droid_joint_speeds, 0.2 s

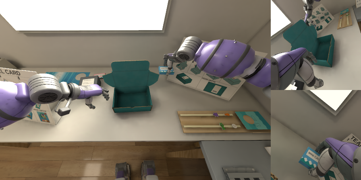R joints 94 53 -78 101 46 -66 59, 584 -233 944, 1 -1 -100, 100 -9 1, 55, tips 15 11 124, 21 81 125, 4 81 125, -13 81 121. L joints 74 72 -69 132 63 -49 12, 386 160 920, 0 0 -100, -64 76 0, 60, tips 15 -9 124, 21 -84 125, 4 -84 125, -12 -85 122. Torso joints 453. Base. Camera 150 -5 1329, 59 -4 -80, -7 -100 0

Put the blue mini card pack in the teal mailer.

[-0.03, 0.59, 0.05, 0.90, 0.03, -0.19, 0.25, 0.58, 0.000, 0.000, 0.000, 0.000, 0.000, 0.000, 0.000, 0.000, 0.000, 0.000, 0.000, 0.000, -0.01, 0.00, 0.00, -0.01, 0.00, 0.00, 0.00, 0.37, 0.000, 0.000, 0.000, 0.000, 0.000, 0.000, 0.000, 0.000, 0.000, 0.000, 0.000, 0.000, 0.002, 0.000, 0.000, 0.00]
